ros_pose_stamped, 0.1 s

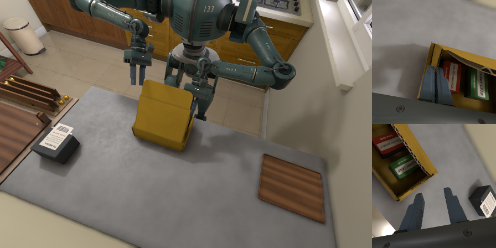R 445 -136 227, 65 16 -74, 74 -36 57, 34. L 469 114 157, 74 0 -67, 2 -100 2, 2. Base. Camera 929 189 762, -55 -11 -83, -30 95 8
right_pose: {position: {x: 0.4448, y: -0.1364, z: 0.2267}, orientation: {x: 0.755, y: 0.548, z: 0.334, w: 0.134}}
right_gripper: {position: 0.0336}
left_pose: {position: {x: 0.4685, y: 0.1143, z: 0.1571}, orientation: {x: 0.914, y: 0.013, z: 0.406, w: 0.004}}
left_gripper: {position: 0.0016}
base: {forward: 0.0000, left: 0.0000, turn_left: 0.000}

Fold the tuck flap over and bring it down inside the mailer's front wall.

right_pose: {position: {x: 0.4487, y: -0.1350, z: 0.2415}, orientation: {x: 0.674, y: 0.656, z: 0.298, w: 0.162}}
left_pose: {position: {x: 0.4689, y: 0.1143, z: 0.1569}, orientation: {x: 0.913, y: 0.015, z: 0.408, w: 0.003}}
left_gripper: {position: 0.0002}
base: {forward: 0.0001, left: 0.0000, turn_left: 0.000}
